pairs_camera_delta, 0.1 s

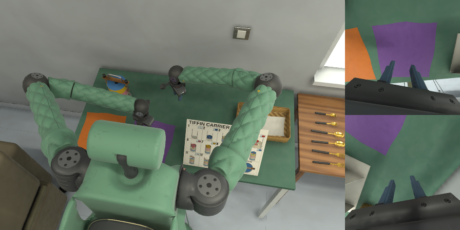R 31 -111 1794, 4 50 86, -51 -73 45, 40. L -153 66 1752, 5 50 86, 87 41 -29, 40. Base. Camera 1672, -5 -51 -86

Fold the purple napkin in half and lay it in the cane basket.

R: position x=-40 y=+7 z=+2 rotation rx=-0.5 ry=-4.5 rz=-7.7 | L: position x=-9 y=+45 z=-4 rotation rx=-0.8 ry=-3.2 rz=-5.4 | base forward=+0 left=+0 turn_left=+0.0
